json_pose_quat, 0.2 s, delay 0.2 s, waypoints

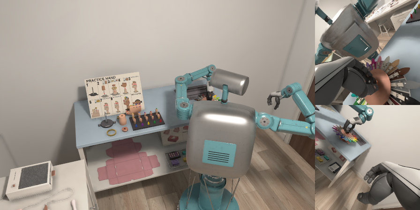R 399 -344 165, -1 0 -100, 86 51 -1, 40, tips 15 20 125, 24 75 125, 7 74 125. L 519 98 90, 0 0 -100, 96 26 0, 23, tips 22 -26 124, 23 -65 126, 6 -65 125. Base. Camera -1191 83 1221, 79 20 -58, 23 -97 -2
{"right": {"position": [0.399, -0.344, 0.165], "rotation": [0.002, -0.493, -0.870, 0.003], "gripper": 0.040, "thumb": [0.015, 0.020, 0.125], "index": [0.024, 0.075, 0.125], "middle": [0.007, 0.074, 0.125]}, "left": {"position": [0.519, 0.098, 0.090], "rotation": [0.002, 0.606, 0.795, 0.000], "gripper": 0.023, "thumb": [0.022, -0.026, 0.124], "index": [0.023, -0.065, 0.126], "middle": [0.006, -0.065, 0.125]}, "base": [0.000, 0.000, 0.000]}

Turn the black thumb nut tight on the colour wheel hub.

{"right": {"rotation": [0.000, -0.497, -0.868, 0.000], "thumb": [0.015, 0.019, 0.125], "index": [0.024, 0.074, 0.126]}, "left": {"position": [0.519, 0.097, 0.090], "rotation": [0.001, 0.606, 0.795, 0.001], "gripper": 0.037, "thumb": [0.018, -0.020, 0.124], "index": [0.023, -0.074, 0.125], "middle": [0.006, -0.072, 0.125]}, "base": [0.000, 0.001, 0.001]}
